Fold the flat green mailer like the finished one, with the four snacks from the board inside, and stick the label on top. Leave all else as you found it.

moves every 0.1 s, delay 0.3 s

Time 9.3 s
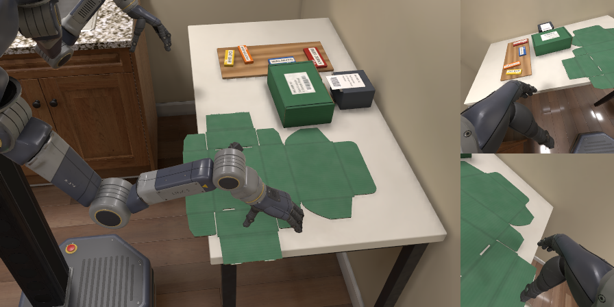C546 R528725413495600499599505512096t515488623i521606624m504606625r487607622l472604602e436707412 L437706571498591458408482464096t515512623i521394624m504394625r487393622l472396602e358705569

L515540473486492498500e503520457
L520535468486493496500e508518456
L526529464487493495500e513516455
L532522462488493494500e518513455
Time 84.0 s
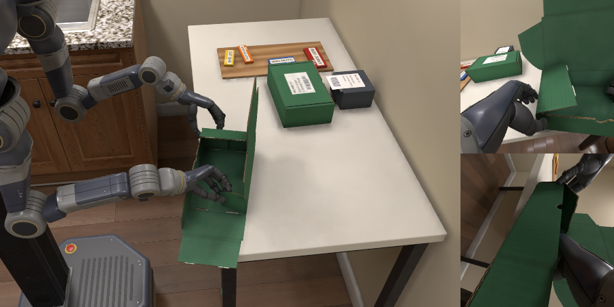C546 R497738442574563478531496595000t510540624i522552626m504552624r487553622l472550609e380724416 L486730499521586454405507470043t516475624i519416626m504419624r488414621l473413609e381724523

Lt500500499i502510499
Lt500501500i502508500m500498501
Lt499502500i502506500
Lt499502501i501504500m500498501
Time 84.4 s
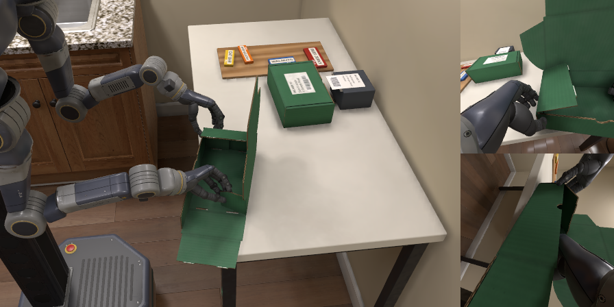C546 R497738442574563478531496595000t510540624i522552626m504552624r487553622l473550609e380724416 L486730499521587454405507470038t516477624i519420626m504428624r488428622l472426609e381724523

L499500498t499504500i501500499m500495500r500496501l500497501
L498500499t500510500i502494500m500489500r500487501l500490501
Lt500514500i502489500m500486500r500483500l500484499
L499499500t500513500i502489500m500489500l501488499
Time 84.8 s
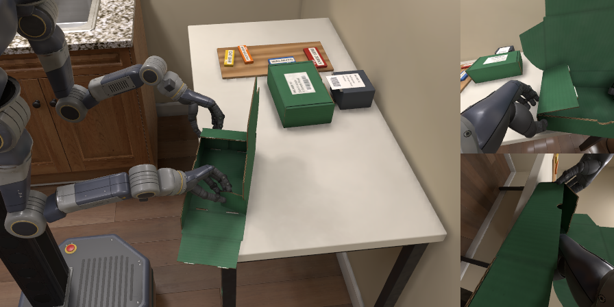C546 R497738442574563478531496595000t510540624i522552626m504552624r487553622l473550609e380724416 L486730499521587454405507470042t515481624i519422626m504426625r488429622l472427609e381724523

L501499500500501500500t500509500i501492500r500493499
L502500500t500503500
L503500500i499500500l500498499
L503500500t500499500i500502500r500499500
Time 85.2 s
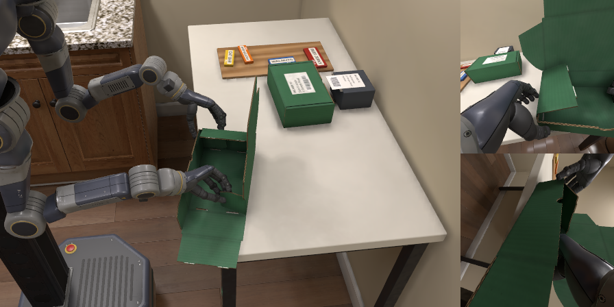C546 R497738442574563478531496595000t510540624i522552626m504552624r487553622l473550609e380724416 L486729499520586454405507471069t515495624i521411625m504412625r488412622l472410609e381724523

L502500500t500499500
L502499500500501499500
L503499500t501498500l499497499
L503500500t501497500
